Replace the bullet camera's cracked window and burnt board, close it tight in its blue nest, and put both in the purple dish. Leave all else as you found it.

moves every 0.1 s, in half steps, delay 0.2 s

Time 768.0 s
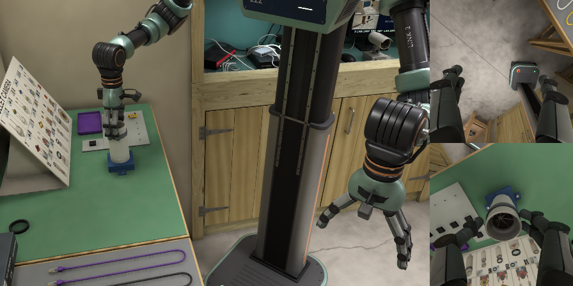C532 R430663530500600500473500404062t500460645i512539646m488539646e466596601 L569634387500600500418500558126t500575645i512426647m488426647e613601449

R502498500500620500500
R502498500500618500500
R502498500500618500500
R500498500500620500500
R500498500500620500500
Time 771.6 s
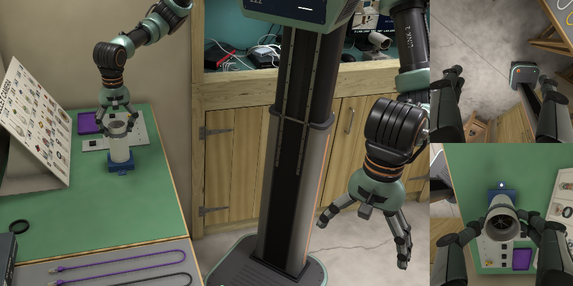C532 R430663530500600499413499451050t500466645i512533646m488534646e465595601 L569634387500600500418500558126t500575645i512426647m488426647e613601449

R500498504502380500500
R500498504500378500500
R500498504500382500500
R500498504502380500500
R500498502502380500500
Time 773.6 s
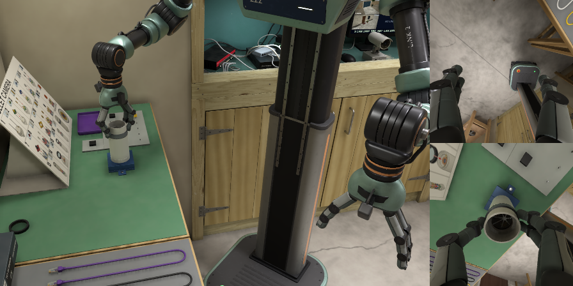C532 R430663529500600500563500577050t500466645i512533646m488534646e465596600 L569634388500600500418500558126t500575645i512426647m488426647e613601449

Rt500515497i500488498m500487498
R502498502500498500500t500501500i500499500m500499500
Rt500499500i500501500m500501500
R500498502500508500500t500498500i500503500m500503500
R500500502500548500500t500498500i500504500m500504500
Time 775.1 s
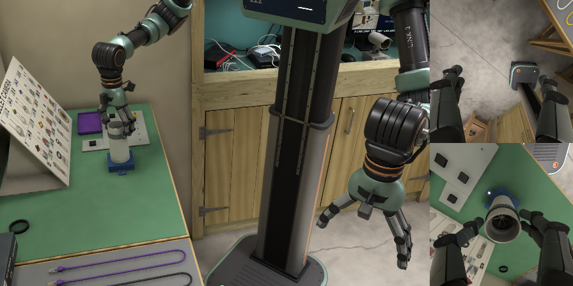C532 R430663530500600500570500428061t500460645i512538646m488539647e465595601 L569634387500600500418500558126t500575645i512426647m488426647e613601449

R504498502500620500500
R504498502500618500500
R502498500500620500500
R502498500498620500500
R502498500498620500500
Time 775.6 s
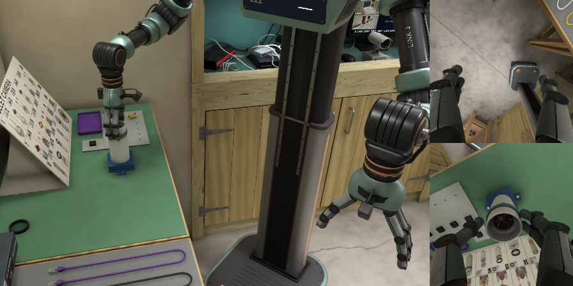C532 R430663530500600500473500404061t500460645i512539646m488539647e465596601 L569634388500600500418500558126t500575645i512426647m488426647e613601449

R502498502500618500500
R502498500500620500500
R502500500500618500500
R502498500498620500500
R500498500498620500500
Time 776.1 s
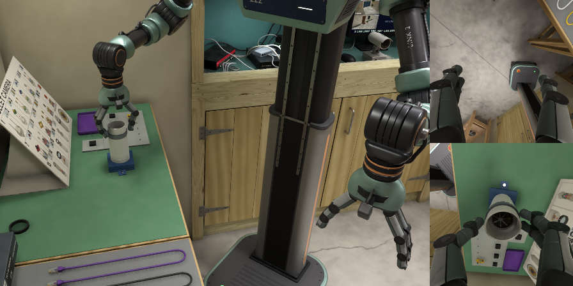C532 R430663530500600500403500477061t500460645i512539646m488539647e466596601 L569634388500600500418500558126t500575645i512426647m488426647e613601449

R500498502500618500500
R502498500500620500500
R502498500500620500500
R500498500500616500500
R500498502500616500500
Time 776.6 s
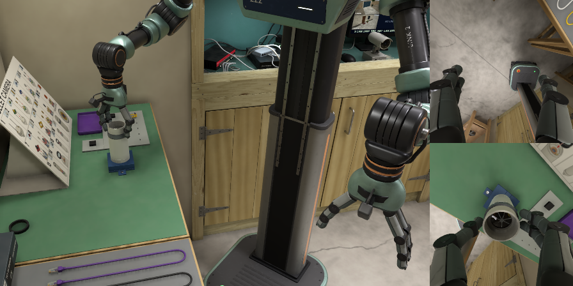C532 R430663529500600500425500566061t500460645i512539646m488539647e466596600 L569634388500600500418500558126t500575645i512426647m488426647e613601449

R500498502498616500500
R500498502498586500500
R500498502500540500500
R502500502
hold
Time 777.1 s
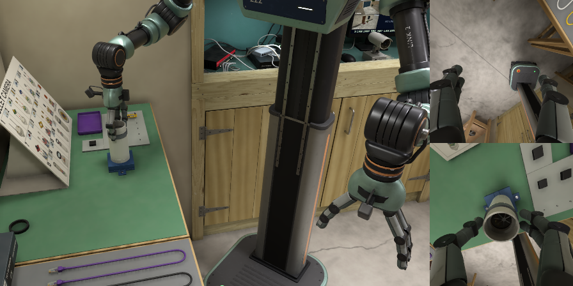C532 R430663529500600499515501599061t500460645i512539646m488539647e465596600 L569634388500600500418500558126t500575645i512426647m488426647e613601449

hold
hold
Rt500506500i500494500m500494500
Rt500501500i500499500m500499500
Rt500509499i500493499m500493499
Rt500518497i500488498m500488498
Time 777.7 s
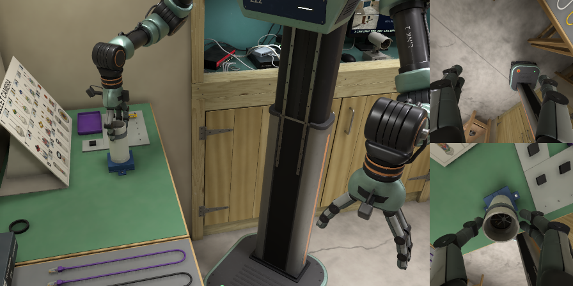C532 R430663529500600500516500599057t500462645i512537646m488537647e466596600 L569634388500600500418500558126t500575645i512426647m488426647e613601449

Rt500527493i500480496m500480496
hold
R502498502500486500500t500528491i500477495m500478495
R502498502500444500500
R502498502500404500500
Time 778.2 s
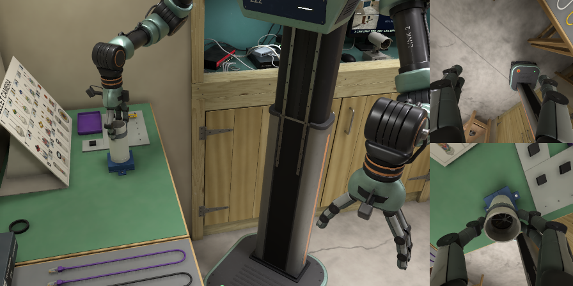C532 R430663529500600500515500599051t500466645i512534646m488534646e466596600 L569634387500600500418500558126t500575645i512426647m488426647e613601449

R502498502500384500500
R502498502500382500500
R502498502500380502500
R504498504500380502500
R504496504500382500500
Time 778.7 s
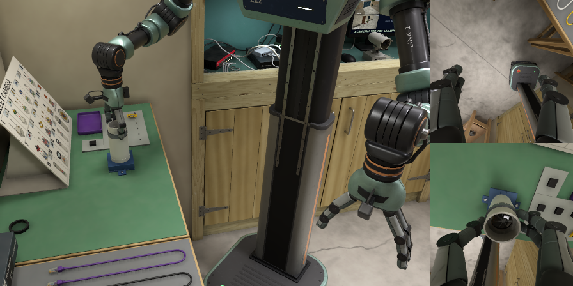C532 R430663529500600500434500575050t500466645i512534646m488533646e466596600 L569634387500600500418500558126t500575645i512426647m488426647e613601449

R502496504500382500500
R500498504500380500500
R502498502500382500500
R502498502500380500500
R502498502500380500500
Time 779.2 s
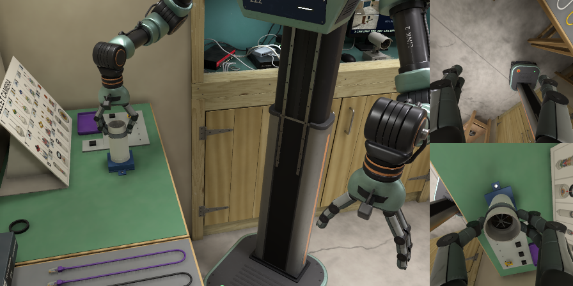C532 R430663530500600499402500480050t500466645i512534646m488533646e465595601 L569634388500600500418500558126t500575645i512426647m488426647e613601449

R502498504500380500500
R502498504500380500500
R500498502502382500500
R500498502502380502500
R500498502500382500500
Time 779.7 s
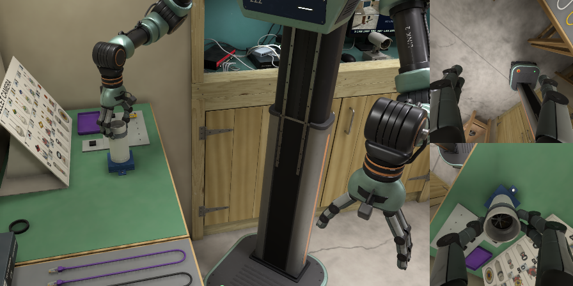C532 R430663530500600499469499405050t500466645i512534646m488533646e465595601 L569634387500600500418500558126t500575645i512426647m488426647e613601449

R500498504500380500500
R500498504502382500500
R500498502502382502500
R500498502500380502500
R500498502500380502500
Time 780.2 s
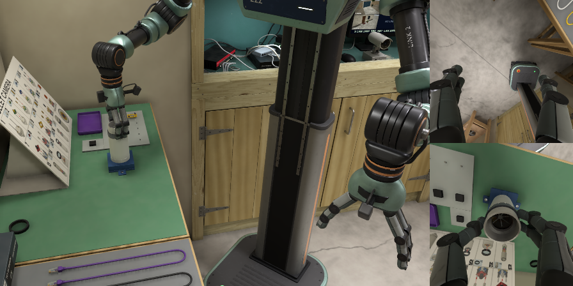C532 R430663530500600500567500426050t500466645i512534646m488533646e465595601 L569634387500600500418500558126t500575645i512426647m488426647e613601449

R500498502502382500500
R500498500502380500500
R502498500500380502500
R502498500500378502500
R502498502500384502500
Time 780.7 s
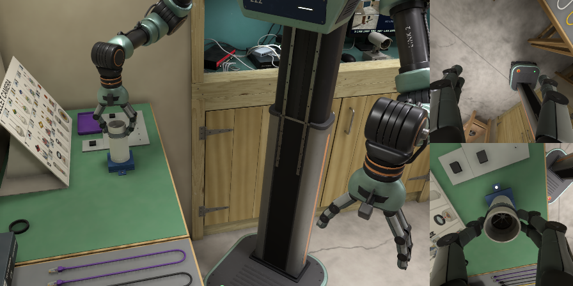C532 R430663530500600500598500521050t500466645i512534646m488533646e465596600 L569634388500600500418500558126t500575645i512426647m488426647e613601449

R502498502500424500500
hold
R502498502500494500500
hold
Rt500523494i500482497m500483497
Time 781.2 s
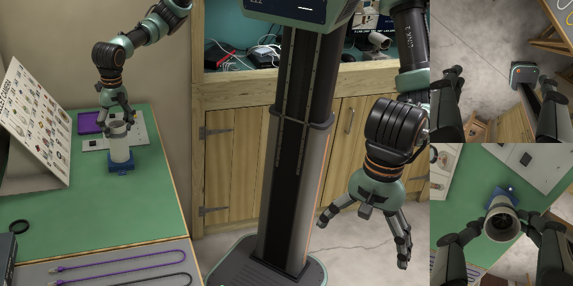C532 R430663529500600500563500577050t500466645i512534646m488533646e465596600 L569634387500600500418500558126t500575645i512426647m488426647e613601449

R502498502500498500500t500509498i500493499m500493499
Rt500499500i500501500m500501500
Rt500498500i500502500m500502500
R500498502500506500500t500497500i500503500m500503500
R500498502500544500500t500497500i500503500m500504500
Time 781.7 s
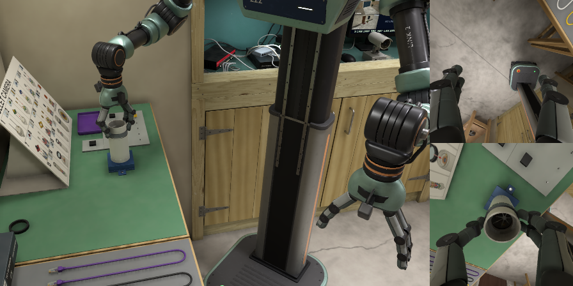C532 R430663529500600500563500578054t500464645i512535647m488535646e465596600 L569634388500600500418500558126t500575645i512426647m488426647e613601449

R500498502500588500500m500503500
R502498502500616500500
R502498502500618500500t500499500
R502498502500620500500i500501500
R502498502498620500500
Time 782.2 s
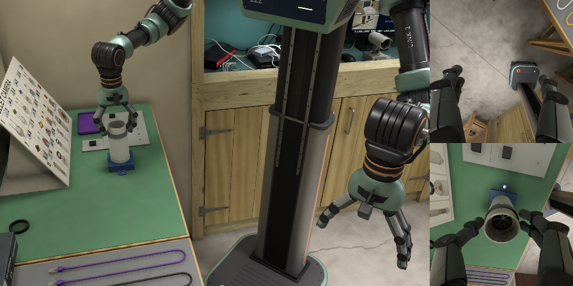C532 R430663530500600500596500527060t500461645i512538646m488538646e465596600 L569634388500600500418500558126t500575645i512426647m488426647e613601449

R502498502498620500500
R502498504500620500500
R502498502500618500500
R504498502500620500500
R504498502500620500500
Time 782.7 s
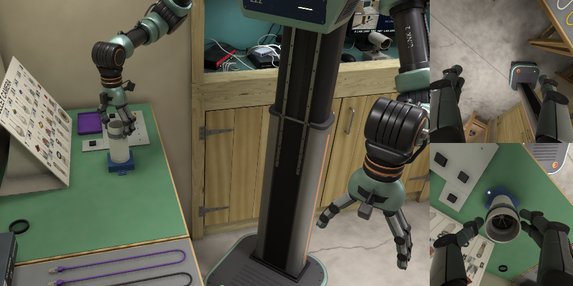C532 R430663530500600500570500428061t500460645i512539646m488539646e465595601 L569634388500600500418500558126t500575645i512426647m488426647e613601449

R502498502500616500500
R502498502500576500500
hold
R502500502500506500500
hold
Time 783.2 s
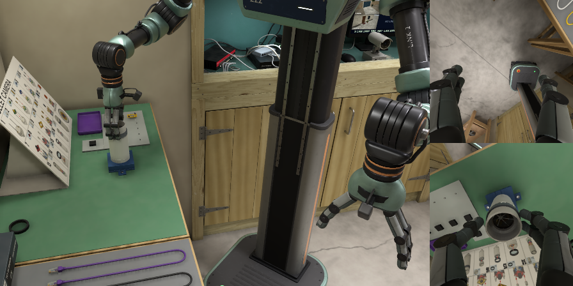C532 R430663530500600500490500400061t500460645i512539646m488539646e465595601 L569634388500600500418500558126t500575645i512426647m488426647e613601449

hold
hold
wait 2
Rt500508500i500492500m500492500
Rt500503500i500498500m500498500
Rt500510499i500492499m500492499
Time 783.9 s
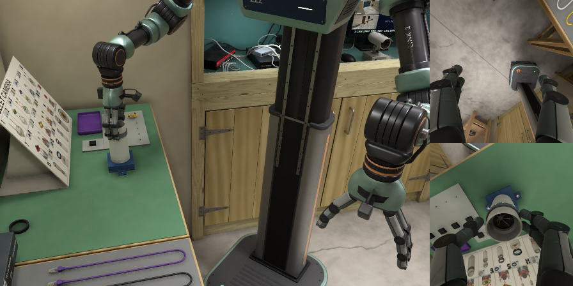C532 R430663530500600500490500401059t500462645i512538647m488538646e465595601 L569634388500600500418500558126t500575645i512426647m488426647e613601449

R502498502t500517496i500487498m500487498
Rt500525493i500480496m500480496
hold
R502498502500478500500t500527492i500477495m500477495
R500498500500434500500
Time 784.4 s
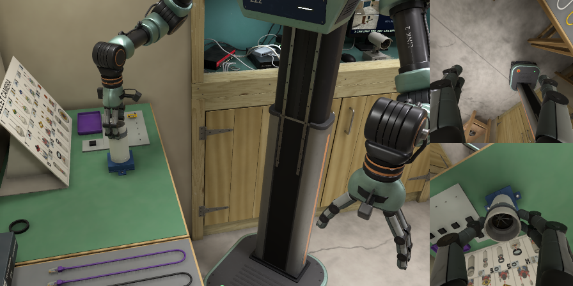C532 R430663530500600500490500401051t500467645i512535646m488535646e465595601 L569634388500600500418500558126t500575645i512426647m488426647e613601449

R498498500500398500500
R500498500500384500500
R500496500500382500500
R500496500500380500500
R500498500500380500500
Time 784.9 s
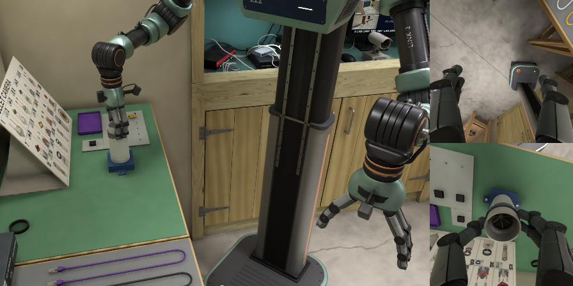C532 R430663530500600500566500425050t500467645i512534646m488535646e465596600 L569634388500600500418500558126t500575645i512426647m488426647e613601449

R502498500500380502500
R502496500500380502500
R502498500500380500500
R502498500500380500500
R502496502500382500500
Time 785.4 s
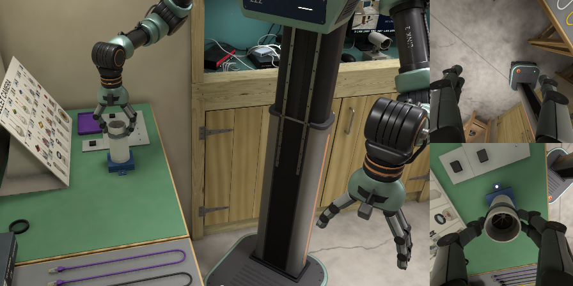C532 R430663529500600500597500522050t500467645i512534646m488534646e465596600 L569634388500600500418500558126t500575645i512426647m488426647e613601449

R502494502500402500500
R502492502500444500500
R502488500
R502484502
R502486502500500500500
